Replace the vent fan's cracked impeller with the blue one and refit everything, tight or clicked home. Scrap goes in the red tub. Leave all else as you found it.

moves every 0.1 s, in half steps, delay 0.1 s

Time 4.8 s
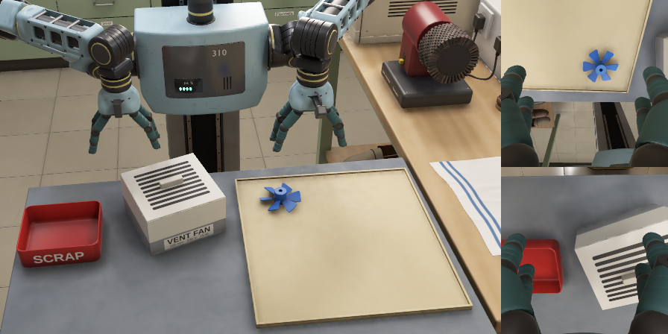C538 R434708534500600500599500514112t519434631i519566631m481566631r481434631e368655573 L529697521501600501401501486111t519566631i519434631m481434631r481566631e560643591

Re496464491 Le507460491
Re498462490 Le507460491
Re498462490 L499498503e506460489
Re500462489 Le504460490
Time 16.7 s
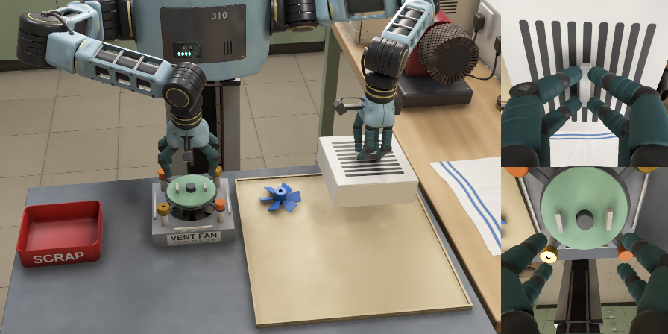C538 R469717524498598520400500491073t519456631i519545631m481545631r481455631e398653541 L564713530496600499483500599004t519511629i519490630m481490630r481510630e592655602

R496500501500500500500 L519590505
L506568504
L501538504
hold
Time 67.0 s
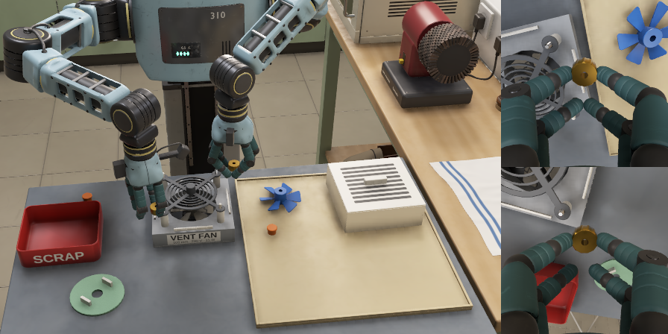C538 R450719492500600501532501405020t519482631i519519632m481512630r481485630e391661541 L494719524500600501599500484020t519518631i519482631m481491628r481507628e541627571

R491518473499614503500 L617504438497596499500t500495499i500508498m500498501r500502501e595576490
R495524478498616501500 L616508440499600498500m500501500e578574495
R497530482498616501500t500503499i501495498m500501500 L608532448499598498500t500493498i500510497m500502499r500498499e560572493
R500538485498616501500i501495498 L594564456497592499500t500494498i500509497e541568490
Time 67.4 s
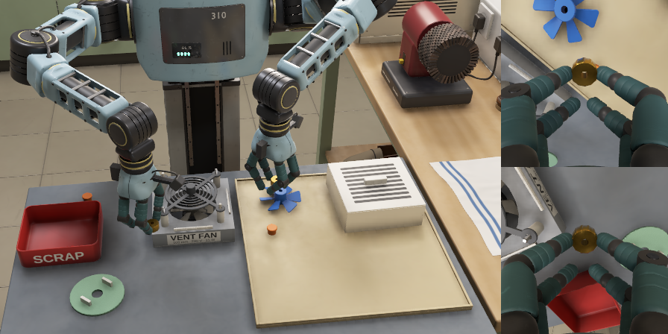C538 R449723487499600501463501407020t519482631i519519632m481512630r481485630e393662540 L514720512499600501574501433020t519518631i519481631m481488629r481510629e559640569

R506546489499614503500i501495498 L570592470497576499500t500496499i500507498m500499500r500501500
R510552492499616503500t500505499i501492498m500498500r500502500 L542602485497556499500t500497499i500506498m500497501r500503501
R510562494498608501500t500506498i501490497m500496499r500504499 L519594494500534500500m500496501
R509572496498594501500i501489496m500495498r500505498 L504574500e501550487
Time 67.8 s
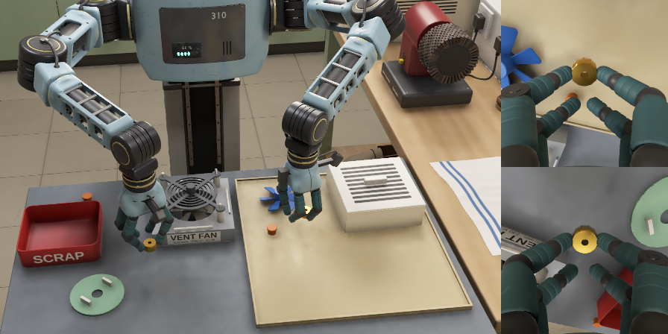C538 R450731484499600502412499453020t519482631i519519631m481512630r481485630e397665539 L526736507499600501539501408020t519518631i519481631m481488629r481511629e565652567

R508572499498568501500i501491497m500498499r500502499 L499548503t500494498i500509497m500502499r500498499e500540489
R504562500498538501500t500504499i501493498m500501500r500499500 L499522503497500499500t500492498i500512496m500506498r500494498e502526495
R501542502t499503499i501495498m500503501r500496501 L499506503t500491497i500514495m500508497r500493497
R499522503i501495498m500504501 Lm500506498
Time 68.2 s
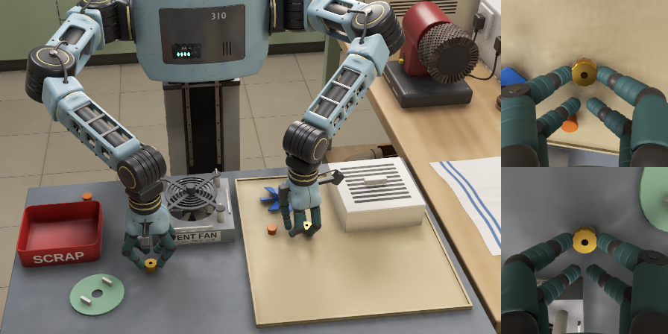C538 R451744484498600502401499490020t519482631i519518631m481510629r481488629e400670538 L526744507499600501535501406019t519518631i519482631m481489628r481509628e566658566

Ri501495499r500497501 Lt500493498i500512496m500501500r500499500
Rt500505499i501492498m500499500r500502500 Lt500495498i500509497m500497501r500503501
Rt500508498i501487496m500493498r500507498 Lt500497499i500507498m500495502r500505502
Rt500509497i501486495m500492497r500508497 Li500506498m500494502r500506502
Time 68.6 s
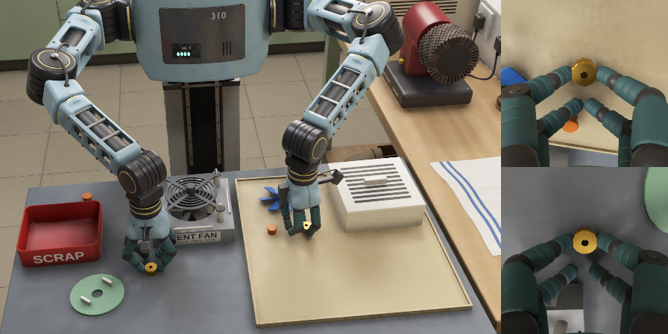C538 R451745484499600501401499490020t518482631i519519631m481512629r481486630e401672538 L526744507499600500535501406020t519518631i519482631m481491628r481508628e566659566

Rt500507498i501488496m500496499r500504499 Lm500497501r500503501
Rt500505498i501491497m500502500r500498500 Lt500493498i500511496m500502499r500497499
R498498501t500504499i501493498m500505502r500495502 Lt500491497i500515494m500508497r500492497
Rt500503499i501494498m500506502r500494502 L498498501t500489497i500517494m500509497r500491497
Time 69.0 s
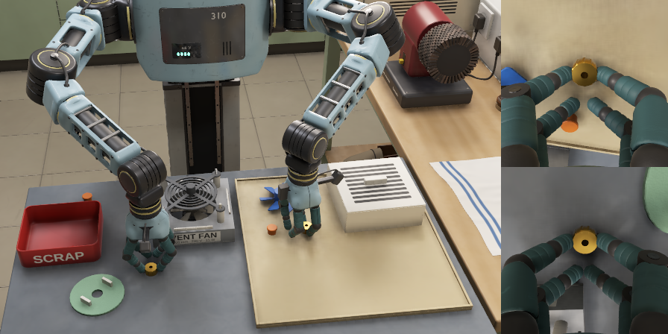C538 R451745484499600501401499490020t518483631i519518631m481508628r481490628e401672538 L526744507499600500535501406020t519518631i519482631m481488629r481510629e566659566

Ri501495499r500495502 Li500516494m500506498
R499500503t500502499i501496499m500504501r500496501 Lt500491498i500513496m500501500r500499500
Ri501496499 Lt500494498i500510497m500498501r500502501
Rt500503499i501494498m500501500r500499500 Lt500495499i500508498m500496502r500504502
Rt500504499i501494498m500498499r500502499 L499500503t500497499i500506498m500497501r500503501
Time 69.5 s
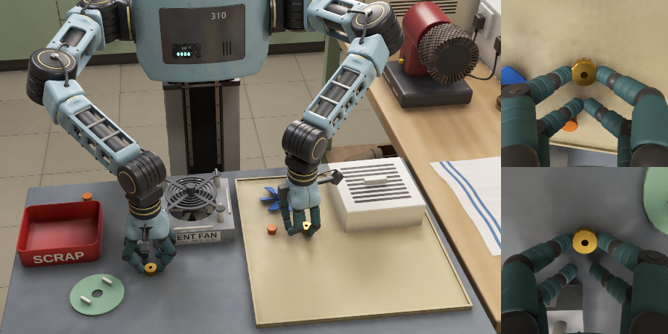C538 R451745483499600501401499490021t518482631i519519631m481513630r481484630e401672538 L526744507499600500535501406019t519517631i519482631m481492628r481506628e566659566

R499500503500502500500t500501500i500498500m500499500r500501500 L499500503500502500500t500499500i500502500m500500499r500500499
R499496503t500499500i500502500m500501500r500499500 L499498503t500501500i500499500m500501499r500499499
R499482503t500497500i500504500m500504500r500496500 L501484502t500503500i500497500m500499500r500501500
R499466503t500495500i500505500m500506501r500494501 L501468502t500505499i500495499m500496500r500504500
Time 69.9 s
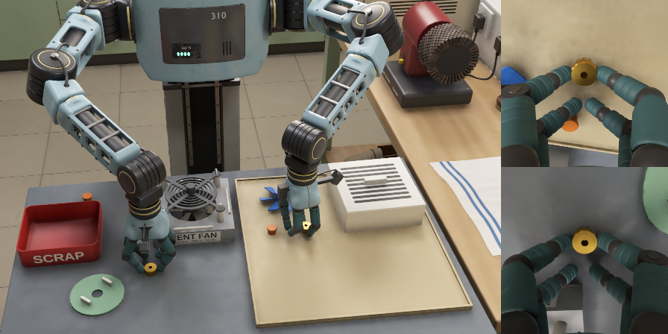C538 R451745483499600501400499491022t518481631i519519631m481513629r481485630e401672538 L526744507499600500535501406022t519519632i519480631m481490628r481508628e565659566

R499454503t500494500i500506500m500510501r500492501 L499454503t500508500i500492500m500488502r500514502
R499446503i500504500m500509501 L500446504t500505500i500495500m500488502r500514502
R500432504 L495432504i500498500m500490502r500512502
R496416506r500497501 L487422505t500499500i500502500r500506502
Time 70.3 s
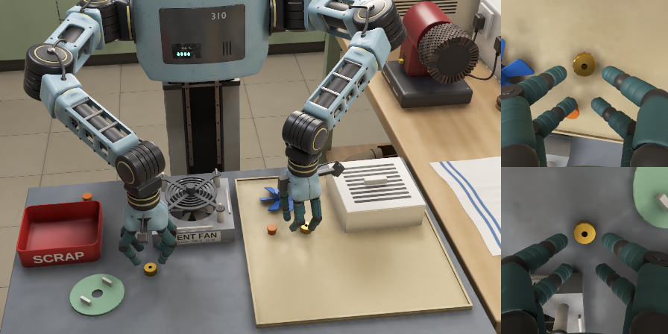C538 R451739483499600501400499491034t518475631i519525631m481522630r481477631e400669538 L526737507499600500534501406035t519526631i519474631m481482629r481518629e566656567

R481400523500506500500 L461410509500506504500t500498500
R461394542500514500500r500499500 L431408515500512506500m500499501
R435414569500524500500m500501501e412450538 L399428523499520509500
R414444591500534500500 L376454529500524511500e452480478
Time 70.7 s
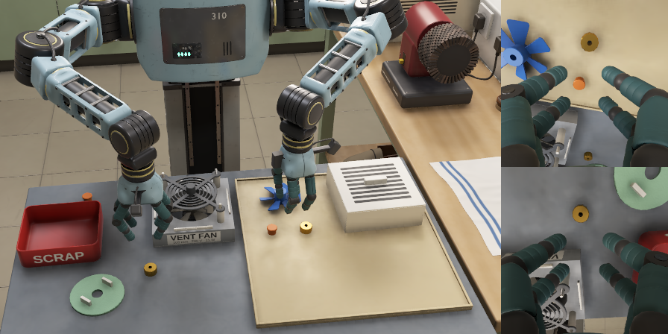C538 R448723486499600500400499494035t518475631i519526631m481524631r481475631e394661540 L520723508497600500532501405032t519524631i519476631m481476631r481524631e566650569

R402474604502540499500 L362478532499528513500
R399490608502542499500 L357490532498530516500
R404500605502540499500 L359498531498530516500
R412502598502534499500 L361498530498528516500
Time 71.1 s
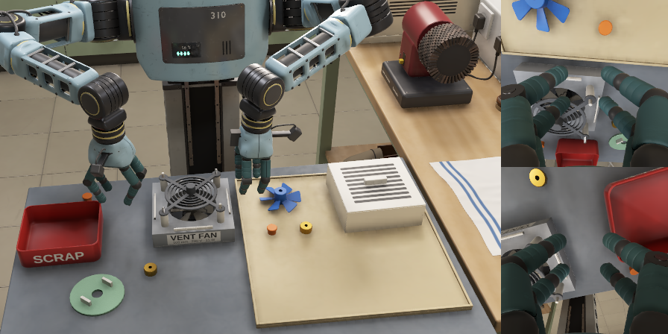C538 R432715502500600499401500516035t518475631i519526631m481525631r481475631e373656551 L497717513491600500516502401032t519524631i519476631m481476631r481524631e557647565

R426500584502526499500 L367498530497524514500
R443500566503518501500 L378500530496522512500
R466500539503510501500 L406504523496516510500
L433508516497510508500
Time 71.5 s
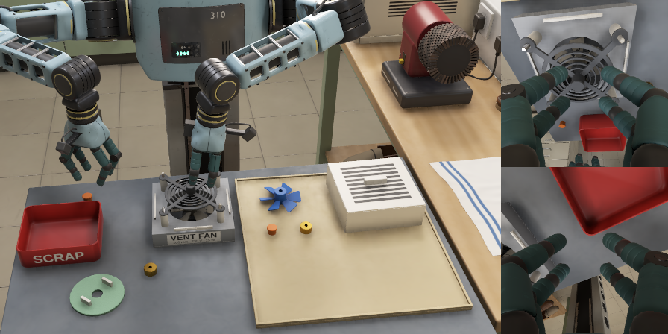C538 R418715517501600499405501532035t518475631i519526631m481525631r481475631e358660565 L473716518483599501500501400032t519524631i519476631m481476631r481524631e545649559

L464508508
R503500503
hold
hold
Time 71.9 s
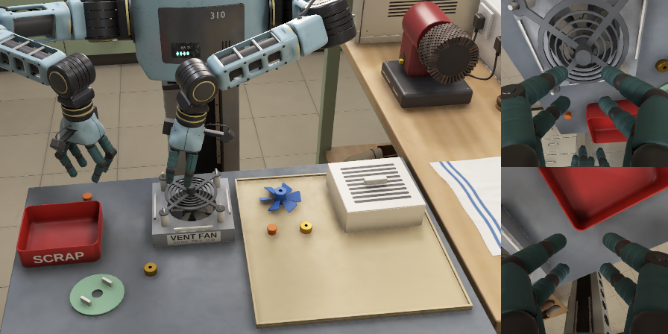C538 R417716519500600500406500534035t518475631i519526631m481525631r481475631e356661566 L464718519480598501496500400032t519524631i519476631m481476631r481524631e540650558

hold
hold
hold
hold
L505498502
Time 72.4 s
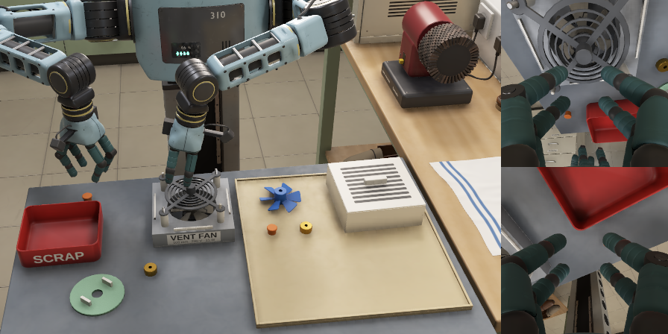C538 R417716519500600500406500534035t518475631i519526631m481525631r481475631e356661566 L464718519480598501496500400032t519524631i519476631m481476631r481524631e540650558

hold
hold
hold
hold
L503518503
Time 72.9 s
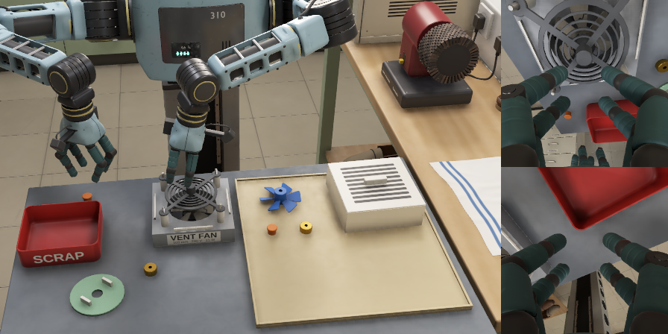C538 R417716519500600500406500534035t518475631i519526631m481525631r481475631e356661566 L464718519480598501496500400032t519524631i519476631m481476631r481524631e540650558

L504538505
R503498501 L504546505
L503538503t500494500i500506500m500506500r500494500
L503524503500502500500i500511500m500510500
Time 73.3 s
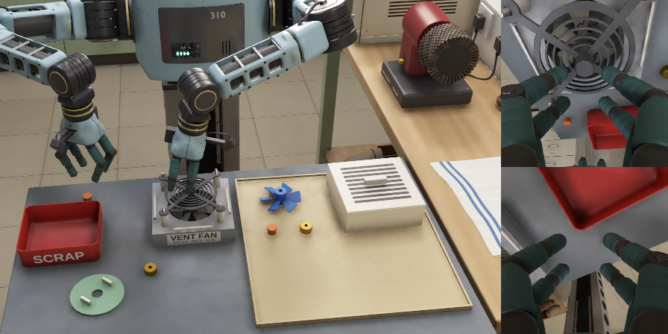C538 R417716519500600500406500534035t518475631i519526631m481525631r481475631e356661566 L465724520480598501496500400031t519524631i519476631m481476631r481524631e540652557

Lt500494500i500505500m500505500r500494500
Lt500494500i500505500m500505500r500494500
Lt500497499i500503499m500503499r500496499
Lt500495498i500509497m500508497r500492497
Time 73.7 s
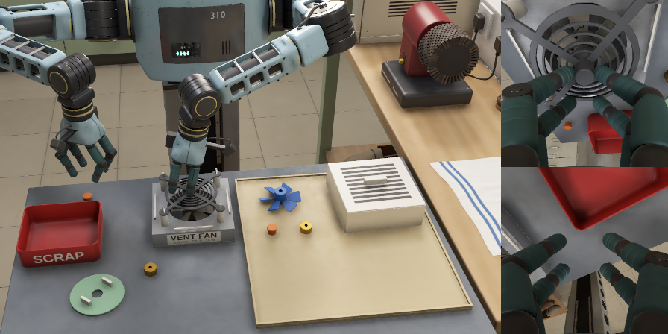C538 R417716519500600500406500534035t518475631i519526631m481525631r481475631e356661566 L465726520480598501495500400017t519516632i519483631m481484631r481516631e540654557

L501496502t500493497i500514495m500512495r500489495
L501486502t500492497m500511496r500490496
L501470502t500491497i500514495m500508497r500492497
L501456504r500496499e499478507
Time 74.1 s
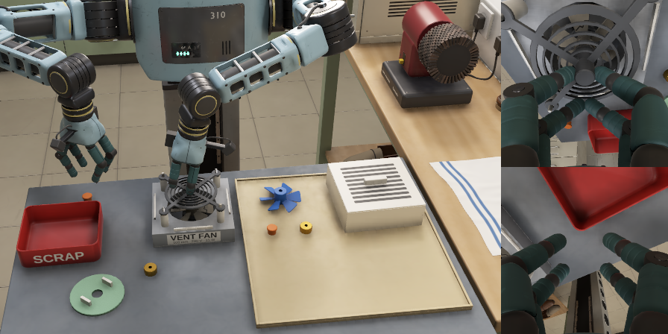C538 R417716519500600500406500534035t518475631i519526631m481525631r481475631e356661566 L465725520480598501495500400014t519516631i519485631m481494627r481507628e540654557

L501450504
L501464504
L503480501
L503494501
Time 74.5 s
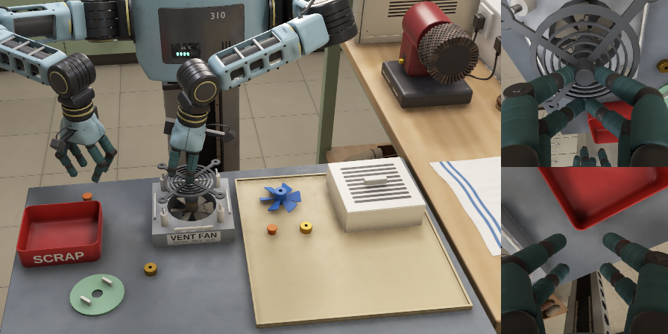C538 R417716519500600500406500534035t518475631i519526631m481525631r481475631e356661566 L465718520480598501495500400014t519515631i519485631m481494628r481507628e540650558

hold
hold
R525490503498518501500t501498500i500501500m500502500r500498500 L527498481500488500500
R551480503498540501500 L556498458501474497500
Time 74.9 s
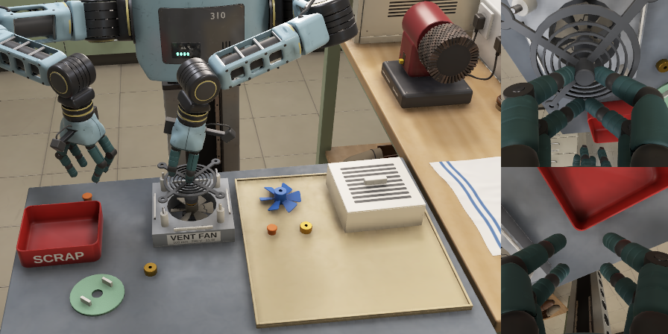C538 R417716519500600500406500534035t518474631i519526631m481525631r481475631e356661566 L465717520480598501495500400014t519515631i519485631m481494628r481507628e540650558

R581482502497570499500t500499500e546468453 L588500430502454495500
R599490499497592499500e558464446 L608502414502438495500
R601496498497606497500e565468446 L618500403501420493500
R594498497497612497500e564474450 L624500401501408493500
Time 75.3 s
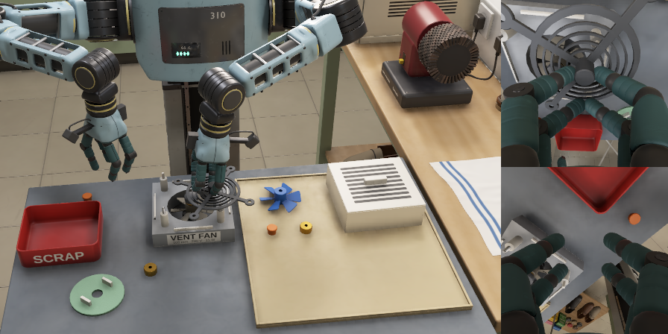C538 R430713519499600499429501571038t518473631i519527631m481527631r481473631e363656560 L480718507483598497524501403014t519515631i519485631m481494628r481507628e545650559

R584498494496614495500e563476458 L628498399500400494500
R577498493496614495500e562478462 L629498403497398497500
R572498492497614493500e560480467 L632502404496398500500
R570498491497614493500e560480472 L631512406494400500500
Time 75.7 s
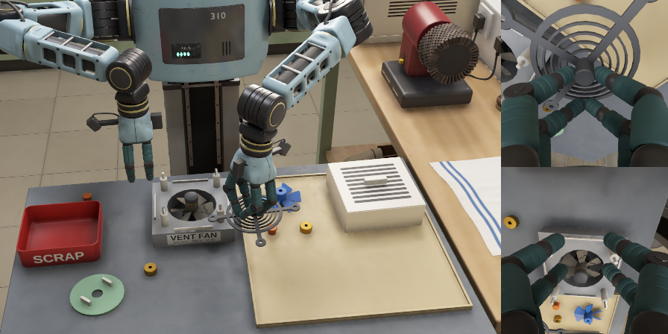C538 R445713517500600496490503599038t518473631i519527631m481527631r481473631e375652552 L502718489490599489574500433014t519515631i519485631m481494628r481507628e547651559

R567498490497614493500 L620542417493406503500
R565500491497612493500 L600574434491418504500
R564502494497612493500 L569598457493436503500
R563508496496612491500 L540604477494456500500
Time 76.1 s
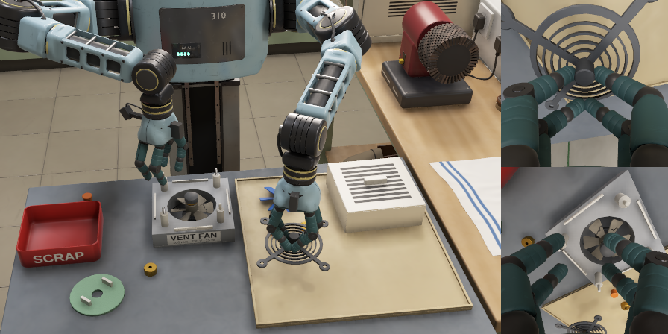C538 R457713515500600495556504583038t518473631i519527631m481527631r481473631e385648547 L522726474495598482598501481014t519515631i519485631m481494628r481507628e547658557

R562524499496612491500 L517588493496474500500
R559540502496604491500 L504566500
R543552504497578493500 L499536503
R523554504498550494500e530512488
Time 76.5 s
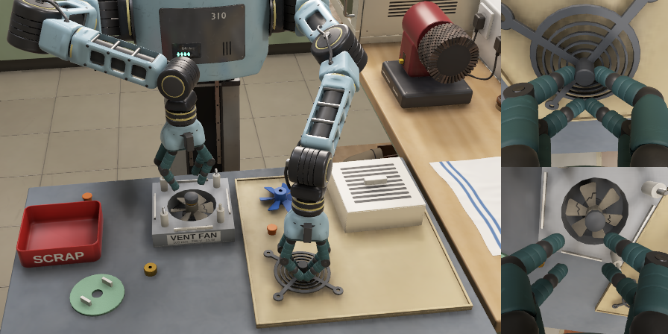C538 R468718515500600492595502532038t518473631i519527631m481527631r481473631e396647544 L526741472498598479600501497014t519515631i519485631m481494628r481507628e545667556

R508540503499524496500e514510492
Re506502498 L498498505
hold
hold
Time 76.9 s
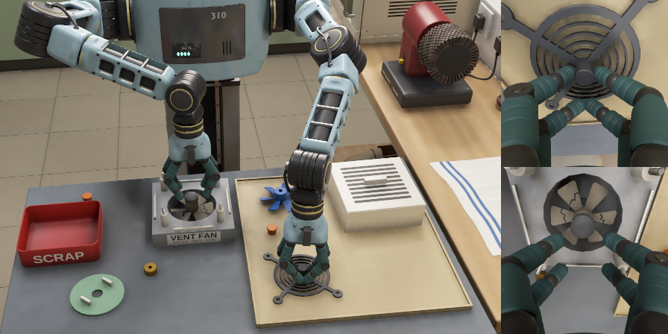C538 R470724515501600491599500516038t518473631i519527631m481527631r481473631e399648542 L526742472498598479600501497014t519515631i519485631m481494628r481507628e545668555

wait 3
L497498503
R499500503
L498498505
hold
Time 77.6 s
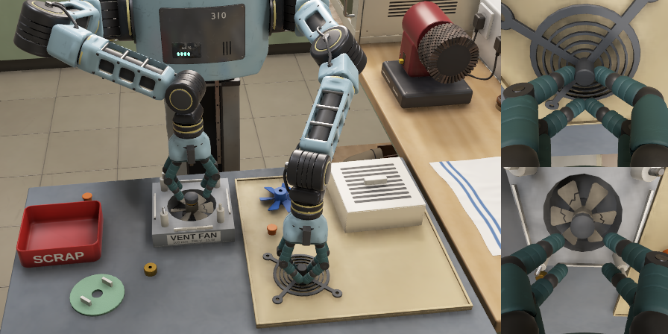C538 R470724515501600491599500516038t518473631i519527631m481527631r481473631e399648542 L526742472498598479600501497014t519515631i519485631m481494628r481507628e545667555

L500498504
hold
hold
R496510500500510500500 Lt500496498i500507497m500502499r500498499
R493522499500520500500 L500496504t501500500i500499500m500501500r500501500
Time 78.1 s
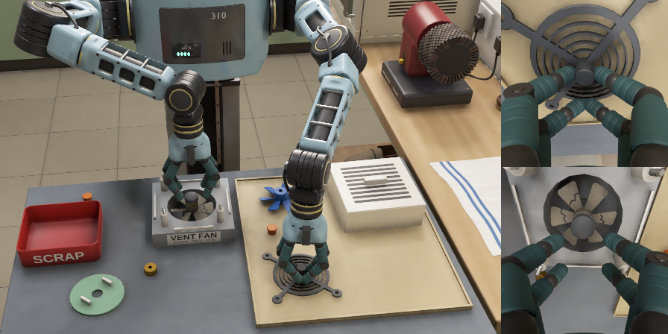C538 R470725515501600491599500516038t518473631i519527631m481527631r481473631e399648542 L526742472498598479600501497014t519515631i519485631m481494628r481507628e545667556

R494532500500522500500 L500482504500502500500t500502500i500498500m500498500r500502500
R496534501500518500500 L499466503t500504500i500496500m500496500r500504500
R497530503 L499454503t499508500i500492500m500488501r500511501
R497522503t500506500i500494500m500493500r500506500 L500450504i500494500m500487502r500512502
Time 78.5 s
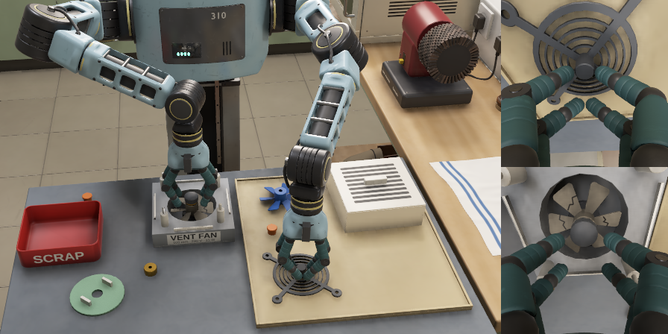C538 R469730514500600492600500504038t518473631i519527631m481527631r481473631e400649542 L525738472498598479600501496021t519519631i519481631m481491628r481510628e546666556

R499512503499502498500t500511500m500489500r500511500 L500464504t500504500m500488503r500511502
Rt500505500i500494500m500494500r500507500 Lm500492502
Rt500503500i500494500m500494500r500505500 Lr500504501
Rt500505498i500494498m500494498r500505498
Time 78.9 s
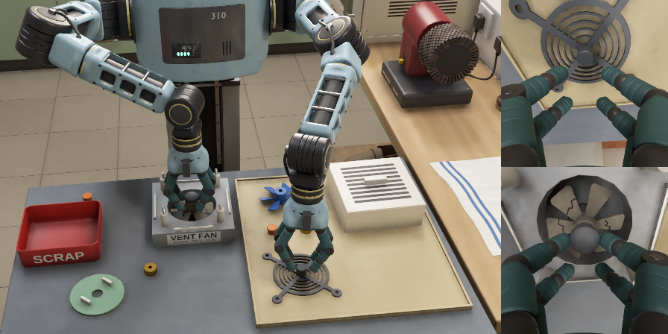C538 R469732515500600491600500503026t518479632i519522632m481519632r481481631e400651541 L525733472498598479600501496032t519524631i519476631m481478631r481522630e546663556

Rt500514495i500482493m500482493r500516494 Lm500498500
Rt500521491i500472486m500474486r500526487
Rt500523490i500469484m500475486r500525486 Lr500501500
R501498502500496500500t500516494i500477490m500491495r500510495
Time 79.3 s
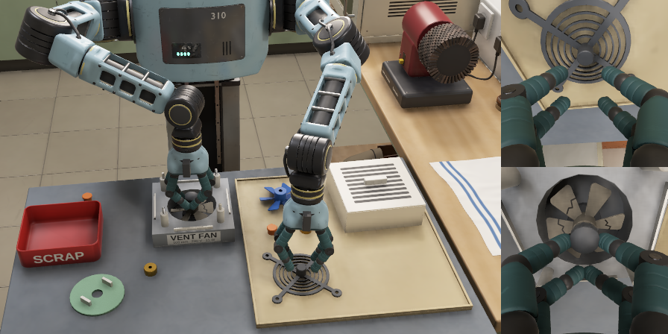C538 R469733514500600491600500503022t518481631i519519631m481505626r481494626e400651541 L525733472498598479600501496032t519524631i519476631m481476631r481523631e546663556

R506498504500468500500t500510497i500486495m500499500r500501500
R510498504500436500500
R513498506500412500500
R512498508500408500500t500513496i500483494m500495498r500505498
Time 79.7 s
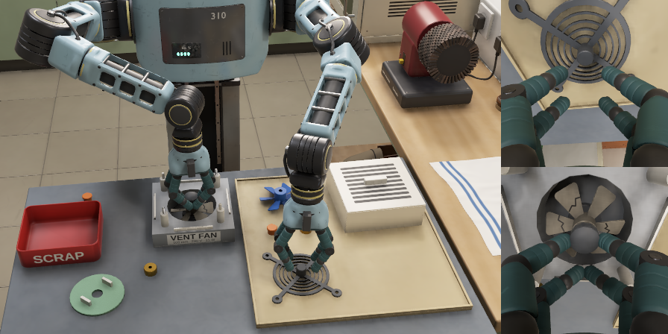C538 R470733515502600492597500526023t518481631i519520631m481506627r481493627e400652541 L525733472498598479600501496032t519524631i519476631m481476631r481524631e546663556

R509498507500434500500t500515495i500479492m500492496r500508496
Rt500517493i500476489m500489494r500511494
Rt500518493i500473488m500487493r500513493
Rt500512496i500481493m500495498r500505498
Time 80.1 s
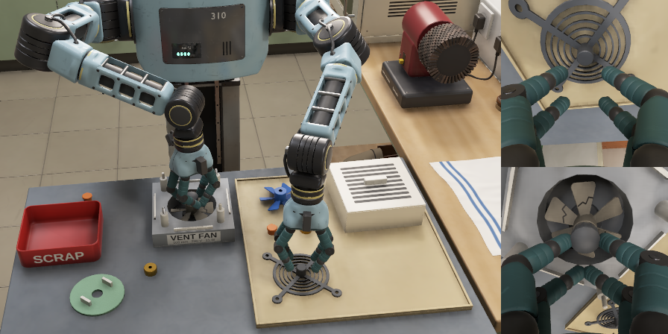C538 R471733515505600493581500559022t518481631i519520631m481505626r481494627e399654540 L525733472498598479600501496032t519524631i519476631m481476631r481524631e546663556

Rt500509497i500485495m500499500r500501500
hold
Rt500510497r500502499
Lt500502501i500498501m500498501r500502501
Lt500512503i500488503m500488503r500512503
Lt500527503i500473503m500473503r500527503
Lt500535500i500464500m500464500r500536500
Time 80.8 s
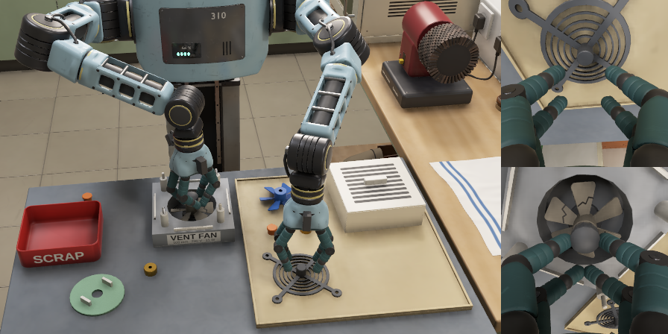C538 R471732515505600493581500558023t518481631i519520631m481506627r481493627e399654540 L525733472498598479600501496046t519532633i519470633m481470633r481530633e546663556

Lt500529497i500469497m500469497r500531497
Lm500481497
hold
hold
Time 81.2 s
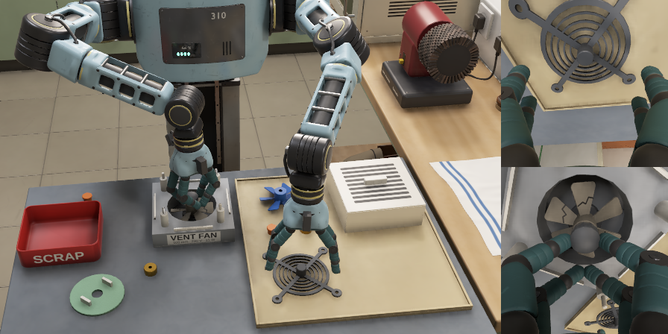C538 R471732515505600493581500558023t518481631i519520631m481506627r481493627e399654540 L525733472498598479600501496111t519565632i519436632m481436632r481564632e546663556

hold
R504498509500452500500 Lt500488500i500511500m500512500r500488500
R508498514500402500500 Lm500512500
R510500520500366500500 Lt500489500i500511500m500511500r500488500
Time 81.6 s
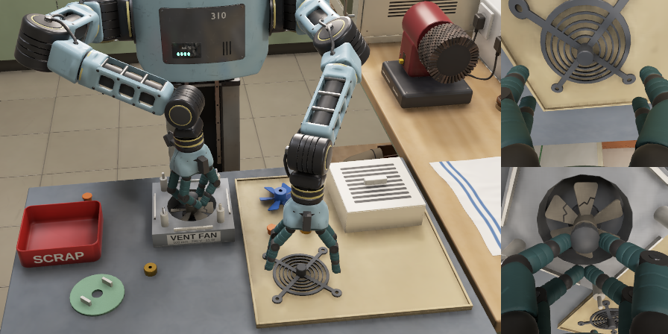C538 R472732516506600494572500570023t518481631i519520631m481506627r481493627e399654540 L525733472498598479600501496103t519559632i519440632m481440632r481560632e546663556

R507500523498358501500t500512496i500482493m500495497r500505497e499516496 Lt500490499i500510499m500510499r500489499
R502500525498356501500t500514495i500478491m500492496r500508496 Lt500489498i500510499m500510499r500489497
R497498525500356500500t500516494i500475489m500489494r500511494 Lt500489493i500510495m500510495r500488492
R492498523500356500500t500518493i500473488m500487493r500513493 Lt500485485i500512488m500512488r500485485
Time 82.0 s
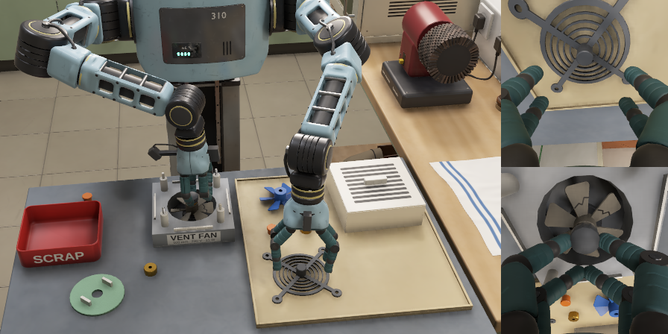C538 R473733519508600500494500600022t518481631i519520631m481505627r481493627e398657540 L526733472498598479600501496076t519545630i519453631m481453631r481545630e546663556

R489498520500356500500t500520491i500471485m500485491r500516491 Lt500485483i500517482m500517482r500484483
R483498517500356500500t500521491i500469484m500484490r500517490 Lt500488487i500514485m500514485r500488487
R482498514500356500500 Li500511488m500510488r500492491
R478498511500356500500e499512498 Lt500498497i500504495m500504495r500497496
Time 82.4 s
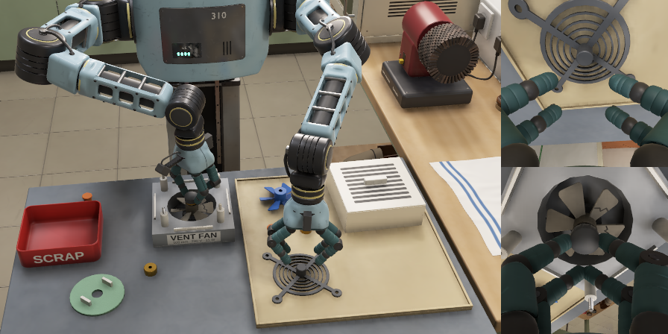C538 R472732523505600507420500560021t518482630i519519631m481505626r481494627e397661539 L526733472498598479600501496040t519527612i519470614m481471614r481528613e546663556

R476498505500356500500e504504499 Lt500499498i500502497m500502497r500498498
R477498501500356500500 Lt500498499i500502499m500502499r500498499
R477498496498356501500 Lt500494497i500509496m500509496r500492496
R479498491498354501500 Lt500498499i500504499m500504499r500497499
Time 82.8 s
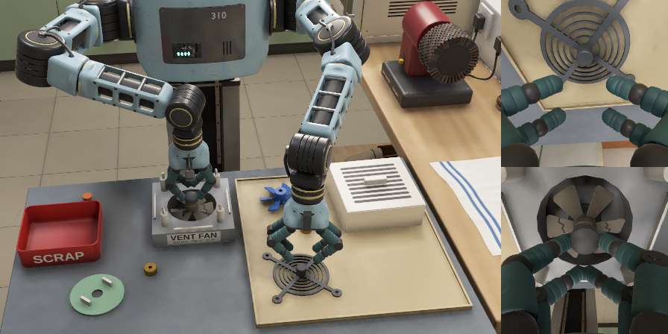C538 R468732524498600509403500476021t518482630i519519631m481505626r481494627e397662539 L526733472498598479600501496034t519525610i519475610m481474610r481525610e546663556

R481498486498354501500 Lt500502500i500499500m500499500r500502500
R484498483500356500500 Lt500503501i500496501m500496501
R490498480500356500500e500500500
R494498479500356500500e500500500
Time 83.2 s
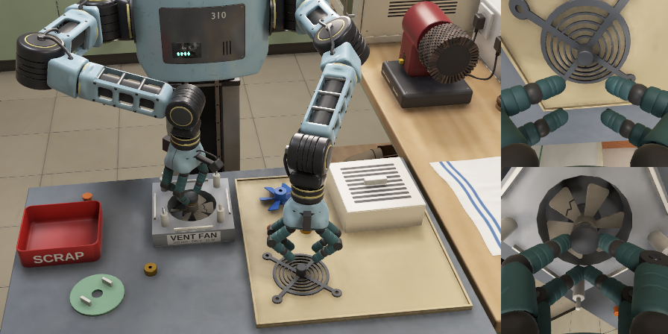C538 R465732521492600504456500410021t518482630i519519631m481505626r481494627e396663539 L525733472498598479600501496033t519525609i519476609m481476609r481524609e546663556

R500498478500356500500e500500500
R504498479500356500500e502502499
R510498481500356500500e502502499
R513498484497356499500e500502500
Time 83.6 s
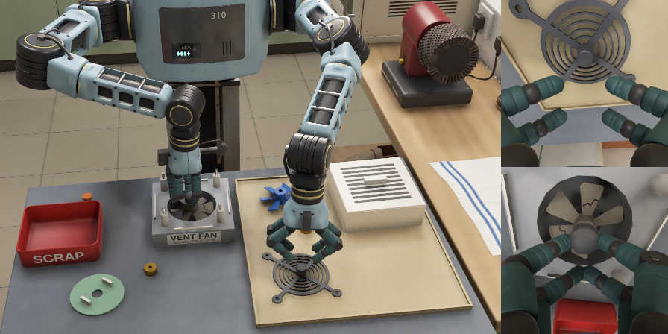C538 R464732517492600497541501409021t518482630i519519631m481505626r481494627e396664539 L525733472498598479600501496034t519525609i519475610m481475610r481525609e546663556

R514498488497372499500t500516494i500476489m500488493r500513493
R505498496498450501500t500505498i500492497m500496498r500504498
R496498506500542500500t500499500i500501500m500501500r500499500
R490498513500608500500t500497500i500503500m500503500r500497500
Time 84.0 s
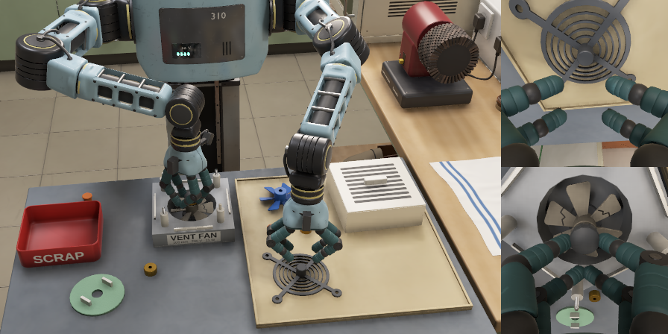C538 R466732515495600493584500446023t518481630i519520631m481506627r481493627e396664539 L525733472498598479600501496034t519525609i519475610m481475610r481525609e546663556

R488498518500632500500t500495500i500505500m500505500r500495500
R491500521500636500500t500492500i500508500m500515502r500486502
R494500522500638500500i500505500m500516503r500485503e500498500
R498500522500638500500t501498500m500514503r500487503e506492500
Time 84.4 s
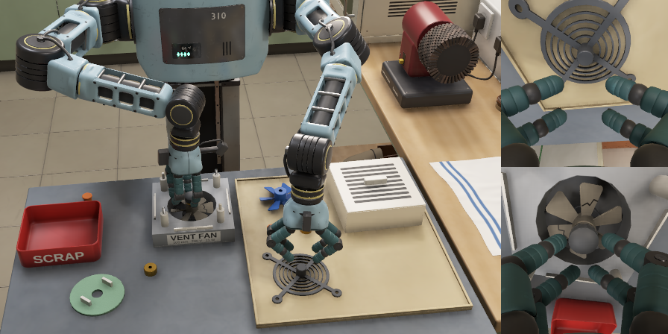C538 R464732518492600498523500403036t518473631i519526631m481515628r481485628e396664539 L525733472498598479600501496034t519525609i519475610m481475610r481525609e546663556

R503498523500638500500m500509502r500492502
R508498520500638500500r500495501
R512498519500638500500m500503501r500497501
R515498516500638500500
